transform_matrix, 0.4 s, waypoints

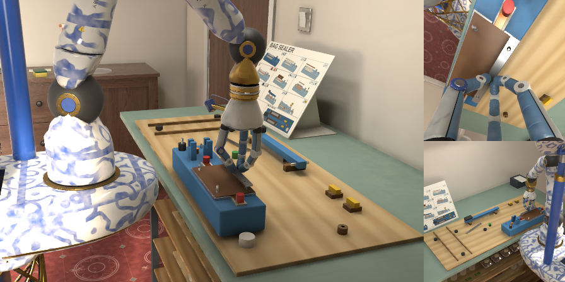R 379 -112 106, -1 2 -100, 100 -1 -1, 3, tips 0 -16 147, 6 3 146, -5 3 146. Base. Camera 13 -950 470, 32 89 -32, 94 -33 2
matrix: 0.011 1.000 -0.009 0.379 1.000 -0.010 0.021 -0.112 0.021 -0.009 -1.000 0.106; gripper: 0.003; thumb: 0.000 -0.016 0.147; index: 0.006 0.003 0.146; middle: -0.005 0.003 0.146
base: 0.000 0.000 0.000

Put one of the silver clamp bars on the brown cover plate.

matrix: 0.010 1.000 -0.008 0.379 1.000 -0.010 0.021 -0.112 0.021 -0.008 -1.000 0.096; gripper: 0.000; thumb: 0.000 -0.005 0.141; index: -0.008 -0.005 0.136; middle: 0.009 -0.006 0.137
